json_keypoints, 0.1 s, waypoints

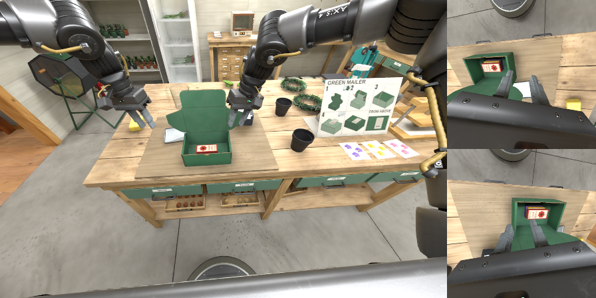R 576 -87 240, 0 25 -97, -30 93 24, 36. L 567 232 258, -1 -19 -98, 32 93 -18, 36. Base. Camera 130 -6 585, 67 -5 -74, -7 -100 0
{"right": {"points": [576.4, -116.6, 355.9, 584.5, -112.6, 233.0, 568.0, -60.9, 246.3]}, "left": {"points": [568.2, 254.3, 375.7, 575.8, 257.8, 252.8, 557.7, 206.3, 262.8]}, "base": [0.0, 0.0, 0.000]}

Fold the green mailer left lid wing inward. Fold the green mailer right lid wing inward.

{"right": {"points": [629.5, -132.1, 367.4, 650.3, -124.7, 246.2, 607.9, -89.1, 253.9]}, "left": {"points": [623.9, 238.7, 368.6, 644.6, 234.6, 247.2, 601.5, 200.2, 253.8]}, "base": [-0.6, 0.0, 0.001]}
